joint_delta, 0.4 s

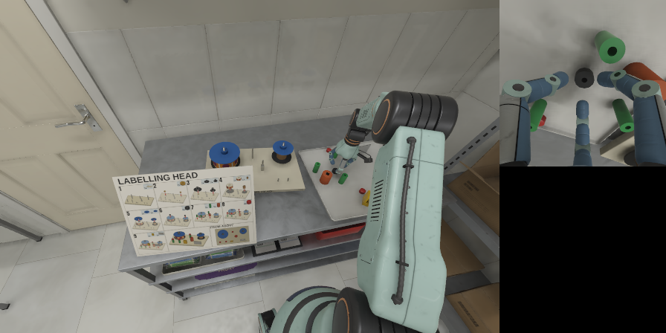R joints 31 53 74 3 49 -119, 523 -323 892, 0 0 -100, 7 100 0, 41, tips 0 -29 146, 25 15 146, -25 14 146. Torso joints 316. Base. Head -12 50. Camera 44 194 1564, 63 -14 -76, -21 -98 0

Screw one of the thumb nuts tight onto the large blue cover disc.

R497531497501472501500t500499500i500500500m500500500 B500500500
